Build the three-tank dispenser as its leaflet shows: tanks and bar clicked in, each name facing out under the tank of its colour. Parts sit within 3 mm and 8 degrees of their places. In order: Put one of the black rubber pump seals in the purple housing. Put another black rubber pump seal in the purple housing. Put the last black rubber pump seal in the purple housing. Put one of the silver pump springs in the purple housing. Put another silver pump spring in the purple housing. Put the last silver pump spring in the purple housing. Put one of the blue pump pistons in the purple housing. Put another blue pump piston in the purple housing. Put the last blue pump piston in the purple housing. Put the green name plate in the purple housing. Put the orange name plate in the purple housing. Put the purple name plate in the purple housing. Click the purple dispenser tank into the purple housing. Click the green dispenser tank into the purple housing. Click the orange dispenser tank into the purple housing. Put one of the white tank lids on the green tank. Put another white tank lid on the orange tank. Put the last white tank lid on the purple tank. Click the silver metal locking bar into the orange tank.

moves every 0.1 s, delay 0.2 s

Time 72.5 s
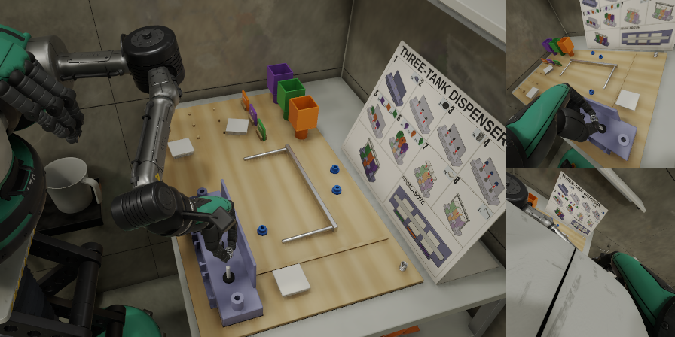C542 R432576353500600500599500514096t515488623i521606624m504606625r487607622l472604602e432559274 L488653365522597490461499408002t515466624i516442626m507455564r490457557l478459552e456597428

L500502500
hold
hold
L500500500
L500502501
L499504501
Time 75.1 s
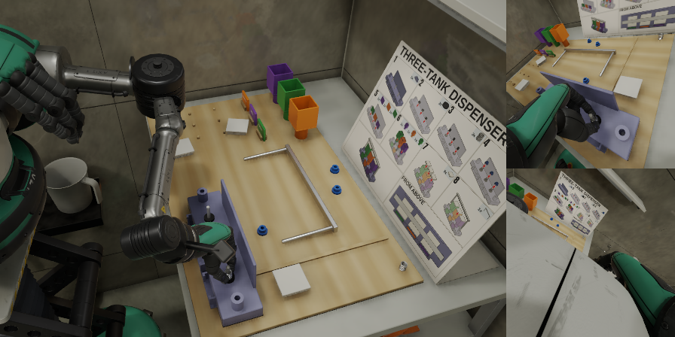C542 R433577353500600500599500514096t515488623i521606624m504606625r487607622l472604602e432560274 L488669365521597490461499408002t515466624i516442626m507455564r490457557l478459552e457612428

hold
Lt501496499i501504499
Lt499500500i500499500
L500500500t500501500
Lt499501500i499498500
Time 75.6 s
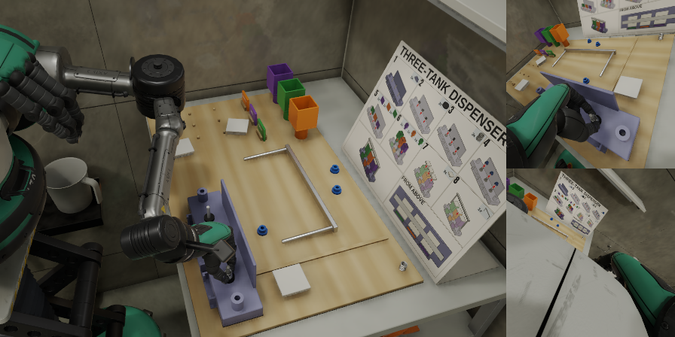C542 R432576353500600500599500514096t515488623i521606624m504606625r487607622l472604602e432559274 L488668365521597490461499408002t515466624i516442626m507455564r490457557l478459552e457612429

Lt500502500i500498500
Lt500503500i500497500
Lt500506500i499493500m500500502r500500502l500501502
Lt500504500m500503504l500501503
Lm500502505r500502506
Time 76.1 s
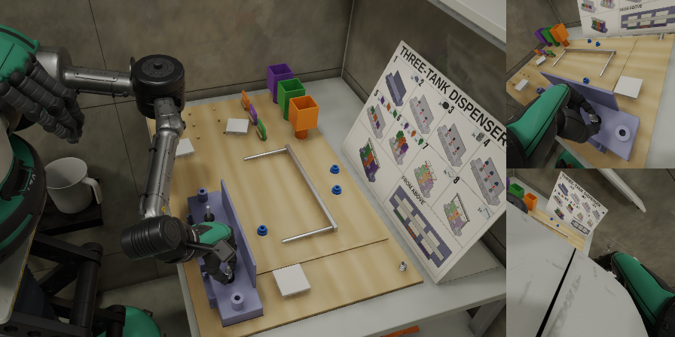C542 R432576353500600500599500514096t515488623i521606624m504606625r487607622l472604602e432559274 L488669365521597490461499408007t515469625i516440626m507455564r490457557l478459552e457612429

Lm500500503l501502503
Lm500500502r500500504l501502503
Lm499500502r500500502l501501503
Lr500500502
Lm500500502l500500502
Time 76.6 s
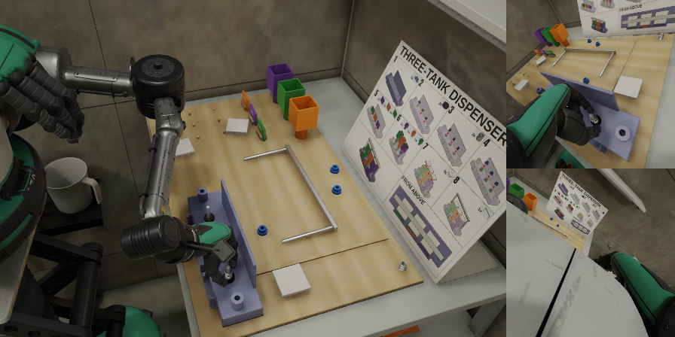C542 R432576353500600500599500514096t515488623i521606624m504606625r487607622l472604602e432559274 L488669365521597490461499408013t515473624i515433626m507457569r490459563l479461556e457612429

Lm500500502
Lm500500502r500501501l500500501
Lm500500502
hold
Ri499500500m500493500r500499500 Lm500499502
Ri497500500m500467494r500480501l501492504
Ri495500500m501444473r501448487l503463506
Ri495500500m502448457r502437457l507439486
Rm501471460r502457447l506445457
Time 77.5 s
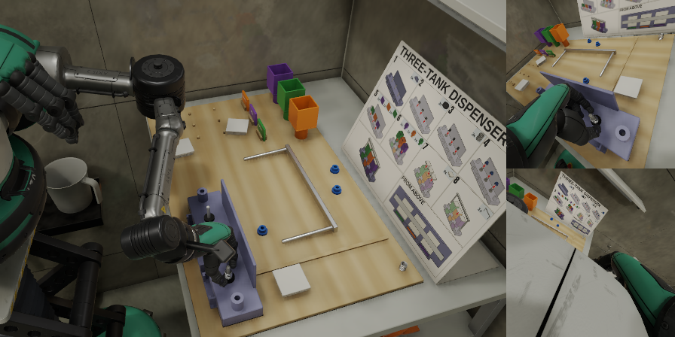C542 R432576353500600500599500514096t515488623i520606624m504595625r487602622l472603603e432559274 L488669365521597490461499408013t515473624i515433626m506457574r490460566l479461559e457612429

Rr502485460l504473453
Rm501498491r501498486l501496471
Rm501500495r500500498l500501493
Rr500500497l501500497
Rt500503501i500491502l500500498 L500498500
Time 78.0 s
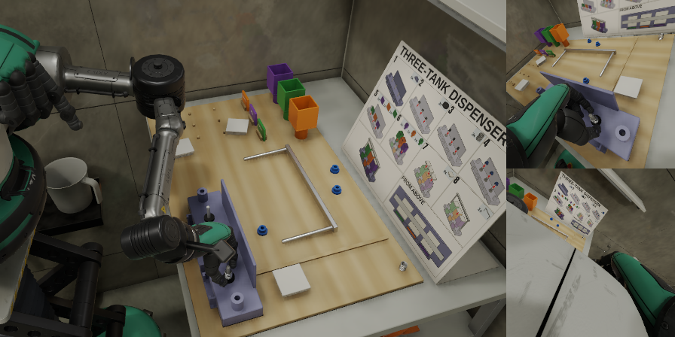C542 R432576353500600500599500514072t515488623i515605624m506543578r490540569l478539562e432559274 L488669365521597490461499408013t515473624i515433626m506457574r490460566l479461559e457612429

Rt500509502i500486502m500500499 L500493500
Rt500511501i500484501 L500486500
Rt500511500i500488500 L500474500
Rt500510500i500489500 L501463500501501500500e501477501
Rt500511500i500488500 L504451501501504501500e500464502
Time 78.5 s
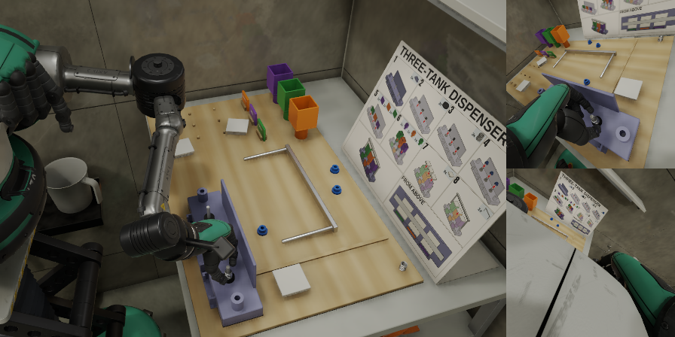C542 R432576353500600500599500514057t515496625i515592626m506544575r490540566l479539559e432559274 L488666365521597490461499408013t515473624i515433626m506457574r490460566l479461559e457611429

Rt500513500i500488500 L507446501502507501500e497451504
Rt500511500i500488500 L511444501503511502500e493444505
Rt500510500i500490500 L515447501504515502500e489442506
Rt500509500i500494500 L519452502504518503500e485447508
Rt500509500i500496500 L519457504504519503500e484455509
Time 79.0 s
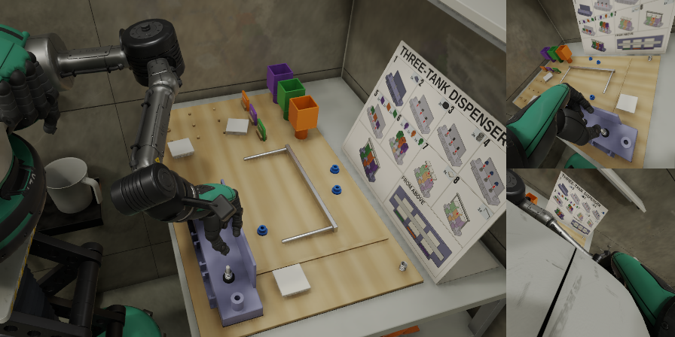C542 R432576353500600500599500514031t515513625i515574626m506544574r490540566l479539559e432559273 L491643365519598490453501412013t515473624i515433626m506457574r490460566l479461559e456592430

Rt500499500 L513464507504519503500e487470514
Rt501510498i502486497m500500498r500501498l500500499 L506464510503519503500e490481519
Rt500503500i500499500m499500500r500501500l501500500 L496466516503519503500e490486528
Rt499505500i499502500 L487466522504519502500e487486534
Rt499501501m500500501r500500501l500500501 L475467527504518502500
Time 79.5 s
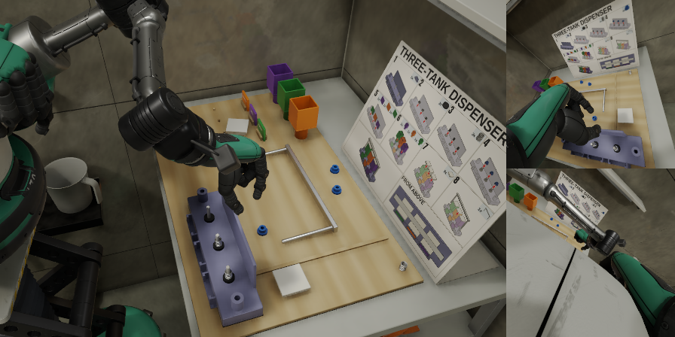C542 R432576353500600500599500514018t515521624i516565625m507544574r490540566l479539559e432559273 L498622368511599492428502431013t515473624i515433626m506457574r490460566l479461559e449573436

L466470530504517502500
L460473532503515503500
L459476533503514503500
L458477533503513503500e469490540
L457477533503512502500e463487539
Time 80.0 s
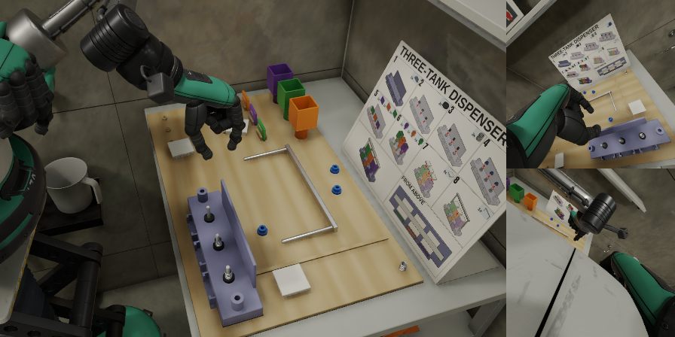C542 R432576353500600500599500514013t515527625i515566625m506544574r490540566l478539560e432559273 L485607381505600495410503456013t515473624i515433626m506457574r490460566l479461559e441567456

L456477532503512502500e464493537
L457480531503512503500e469503535
L460494530503512503500e473511533
L466508526503510503500e477515530
L479519517502506502500e485514521
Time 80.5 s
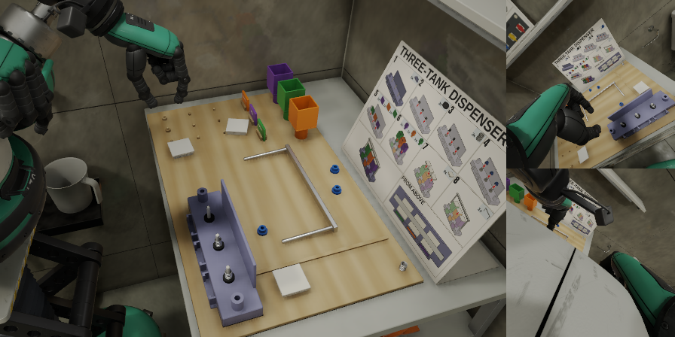C542 R432576353500600500599500514013t515527625i515566625m506544574r490540566l478539560e432559273 L463596397502600498403501477013t515473624i515433626m506457574r490460566l479461559e425565475

R501497500 L491522507
R503485499501500500500 L498515501
R509478500501501500500 L500506500500500501500
R524485503502502500500
R539501506503503500500 L500499500
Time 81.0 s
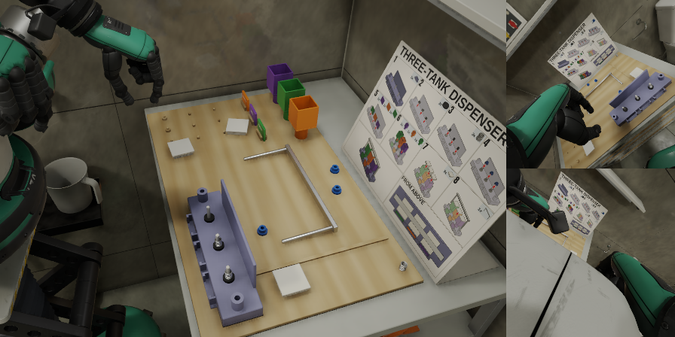C542 R433574353500600500599500514013t515527625i515566625m506544574r490540566l478539560e432559274 L453603405500600501401500487013t515473624i515433626m506457574r490460566l479461559e418570484

R549518507505503500500
R550528506505504499500e512521490
R549533505505504499500e510521490
R548533506505504499500e510520492
R547533507505503499500
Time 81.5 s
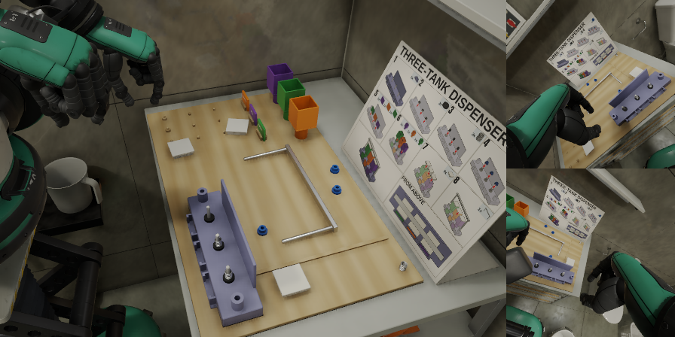C542 R451576356500600506600500509013t515527625i515566625m506544574r490540566l478539560e437564274 L454603405499600501401499487013t515473624i515433626m506457574r490460566l479461559e418570484

R548533507504503499500
R548534506504504499500
R549534506505504499500
R548533506505504499500
R548533506505504498500e510515502
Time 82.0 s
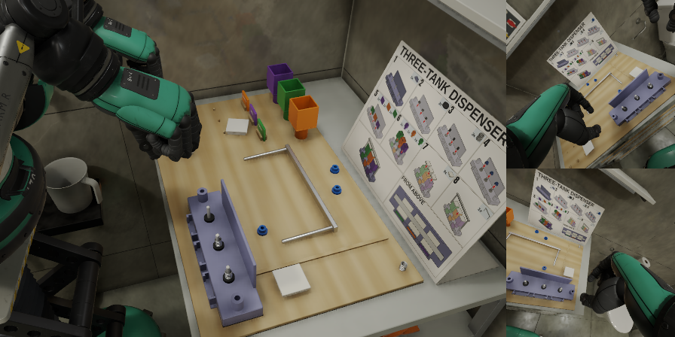C542 R475592359500599513600499503013t515527625i515566625m506544574r490540566l478539560e444574272 L453603404499600501401499487013t515473624i515433626m506457574r490460566l479461559e418570484

R548533507505504498500e510513503
R548533507505504499500
R548533507505503499500
R548534506505503499500
R548534506505504499500
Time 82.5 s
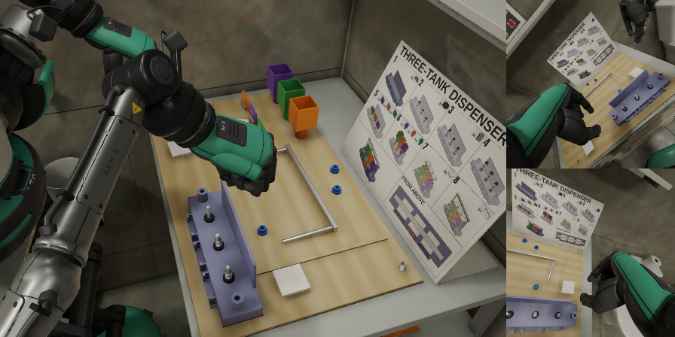C542 R499608363502598521600499496013t515527625i515566625m506544574r490540566l478539560e450582273 L453602404499600501401499487013t515473624i515433626m506457574r490460566l479461559e418570484

R548533507505504499500e514513513
R548533507505504499500e514512515
R548532507505504498500e515514517
R548533507505504498500e516515520
R548533507505504499500
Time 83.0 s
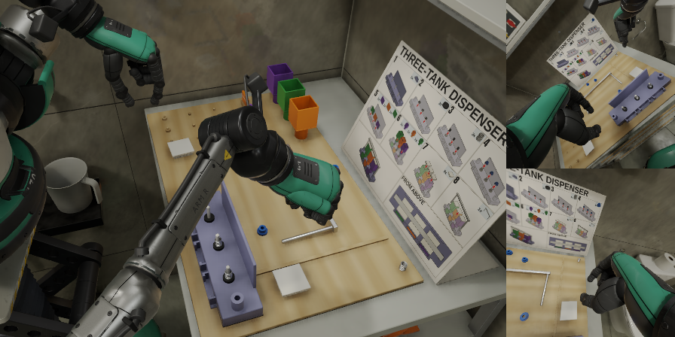C542 R524624367503596528600500491013t515527625i515566625m506544574r490540566l478539560e457589280 L454603404499600501401499487013t515473624i515433626m506457574r490460566l479461559e418570484

R548532506505504499500
R548533506505504499500
R548532507505504498500
R548532507505504498500e514519534
R545533507504503498500e512518537
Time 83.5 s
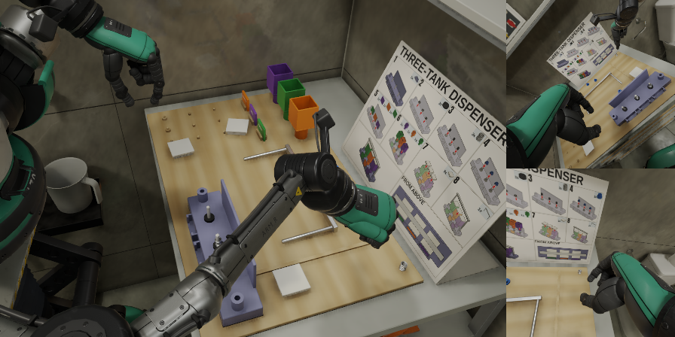C542 R548641370505593535599500484013t515527625i515566625m506544574r490540566l478539560e465597291 L454603404499600501401499487013t515473624i515433626m506457574r490460566l479461559e418570484

R540534506504503499500
R529536505
R520537503502502499500
R511533502501502498500
R505526501
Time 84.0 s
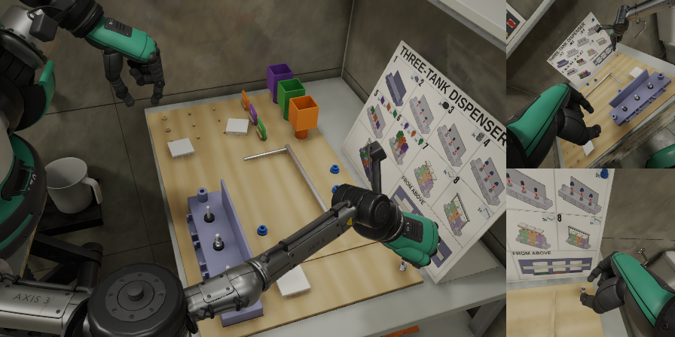C542 R568658374507591541598502480013t515527625i515566625m506544574r490540566l478539560e470608309 L454603404499600501401499487013t515473624i515433626m506457574r490460566l479461559e418570484

R501515500
hold
hold
hold
hold
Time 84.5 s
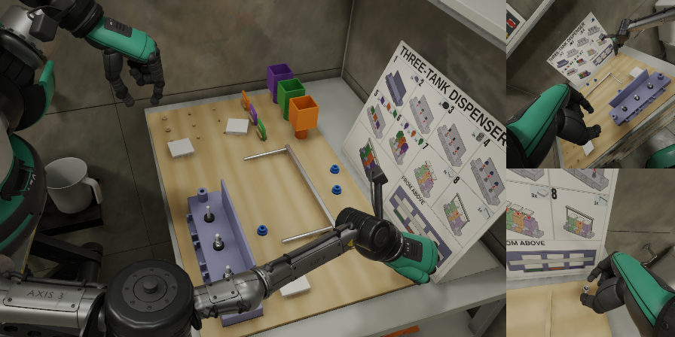C542 R571669374509590542598500478013t515527625i515566625m506544574r490540566l478539560e471614314 L454603404499600501401499487013t515473624i515433626m506457574r490460566l479461559e418570484

hold
R500498501
hold
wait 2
R502504499
R503508499500499500500
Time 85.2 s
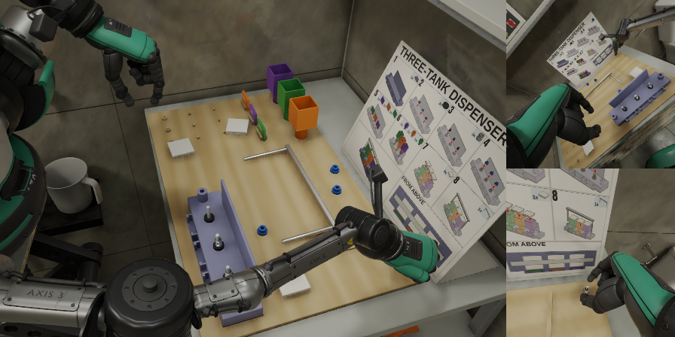C542 R571668374509590542598500478013t515527625i515566625m506544574r490540566l478539560e471614314 L454603404499600501401499487013t515473624i515433626m506457574r490460566l479461559e418570484

R502511499
R501510499
R500510500
R500509500
hold
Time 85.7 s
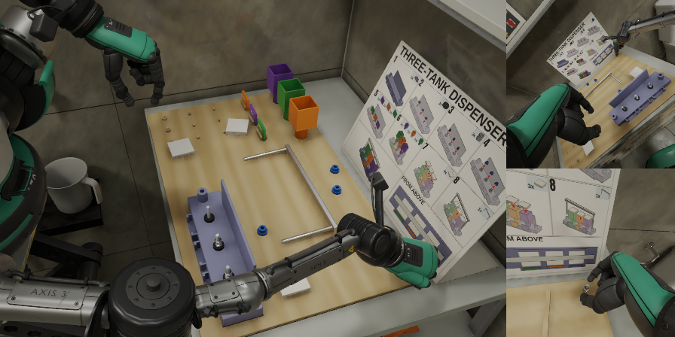C542 R572673374509590542598500479013t515527625i515566625m506544574r490540566l478539560e470616316 L454603404499600501401499487013t515473624i515433626m506457574r490460566l479461559e418570484

R500502500
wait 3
Rt500505500i500498500
Rt500507499i500495500
hold
Rt500505500i500495500
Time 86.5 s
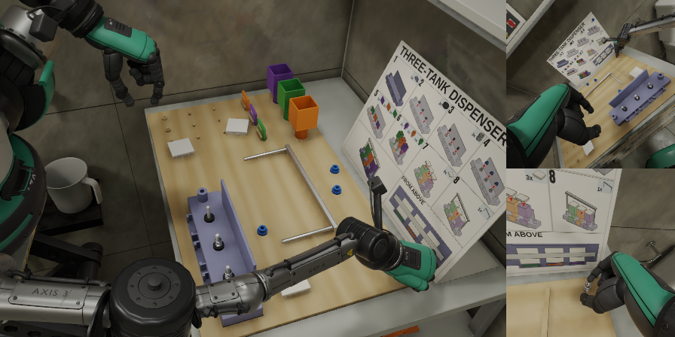C542 R572675374509590542598500479012t515528625i515566625m506544574r490540566l478539560e470617317 L454603404499600501401499487013t515473624i515433626m506457574r490460566l479461559e418570484

Ri501495500
Rt500503500i501495500
Rt500501499i500498499
Rt501506498i501495498m500500498r500500498l500500498
Rt501508498i501494498m500500497r500500497l501500497
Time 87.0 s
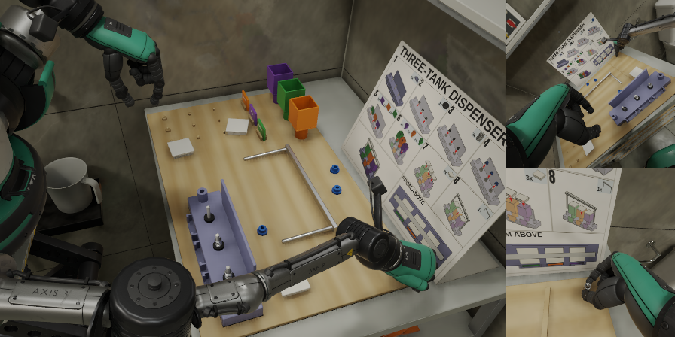C542 R572675374509590542598500479003t515534625i516560626m506544574r490540566l478539560e470617317 L454603404499600501401499487013t515473624i515433626m506457574r490460566l479461559e418570484

R500496500i501494498
R500490500m500500497r500500497l501501497
R499479500i501493498m500500497r500500497
R496469501m500500497l500500498e501481488
R487460503500501500500m500500497r500500497l500500498
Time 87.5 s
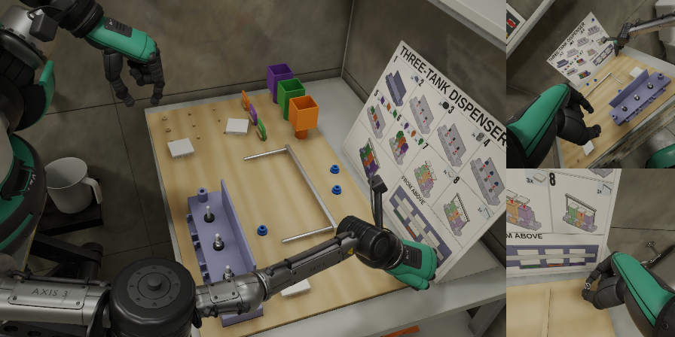C542 R572673374509590542598500479001t515536624i516559625m506544571r490540563l479539557e470617317 L454603404499600501401499487013t515473624i515433626m506457574r490460566l479461559e418570484

R476458506500502500500
R463466510500503500500m500500497r500501498l500501498
R454477513500503501500
R447489515500504501500e494485475
R445496515500504501500m500501498r499501499l500501499e494488479
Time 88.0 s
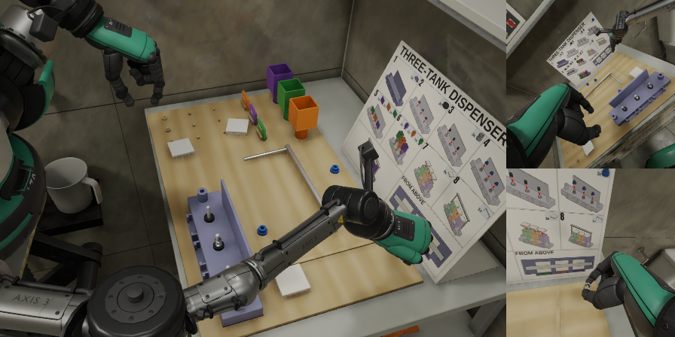C542 R564656376511590542597499476001t515535624i516559625m507544567r490540559l479540554e470606306 L454603404499600501401499487013t515473624i515433626m506457574r490460566l479461559e418570484

R444500515500504501500e495491485
R445501515500504501500
R445499516500504501500
R444501516500504501500
R444501516500504501500e501498503
